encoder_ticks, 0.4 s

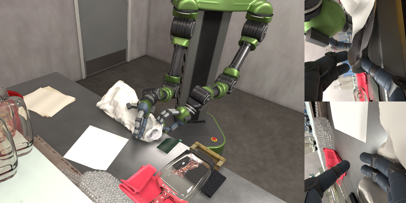R joints 29 11 108 23 -21 159, 664 -512 793, 80 -31 -51, -48 18 -86, 16, tips 0 -17 145, 12 16 147, -12 16 146. L joints -45 40 68 8 -60 -27, 616 -403 800, 42 -91 -6, 17 14 -98, 18, tips 0 18 145, 12 -18 146, -12 -16 146. Torso joints 335. Camera 1350 -570 1403, -83 13 -55, 11 99 7
2382,2168,3281,2314,1808,3858,16,0,-17,145,12,16,147,-12,16,146,1534,2502,2821,2139,1360,1744,18,0,18,145,12,-18,146,-12,-16,146,335

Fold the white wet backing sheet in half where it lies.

2382,2167,3280,2316,1811,3857,19,0,-17,145,12,20,148,-12,18,148,1534,2503,2809,2140,1370,1743,6,0,12,145,12,-13,146,-12,-8,147,335
